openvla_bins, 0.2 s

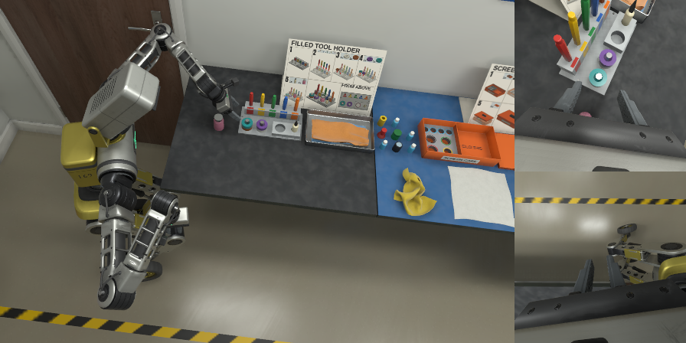R -274 192 1262, -6 49 87, -99 8 -12, 25. L -85 -252 1593, 50 36 79, 14 87 -48, 66. Base. Camera 1387, 6 -49 -87

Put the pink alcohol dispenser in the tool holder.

128 128 128 128 128 128 57 101 127 130 126 122 130 153 128 128 128
